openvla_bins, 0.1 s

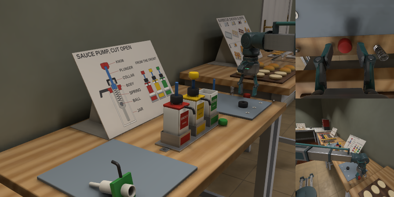R 446 -30 1425, 1 95 30, -80 -18 58, 50. Base. Camera 425, -1 -96 -29

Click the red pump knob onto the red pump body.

128 130 129 128 128 128 133 128 128 128
